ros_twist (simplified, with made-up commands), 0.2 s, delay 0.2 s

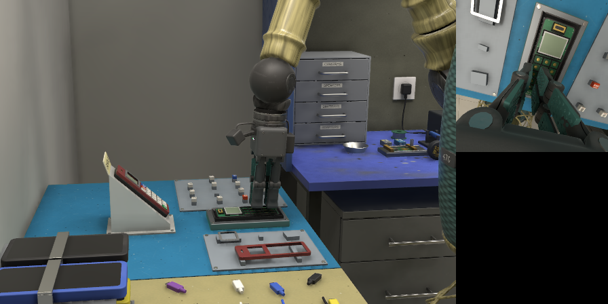R 554 -39 50, 6 0 -100, 3 -100 0, 11. Camera 754 1124 440, -11 -96 -25, -99 11 0

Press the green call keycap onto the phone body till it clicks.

twist: {linear: {x: 0.001, y: -0.001, z: -0.016}, angular: {x: 0.00, y: 0.00, z: 0.00}}
gripper: {position: 0.006}
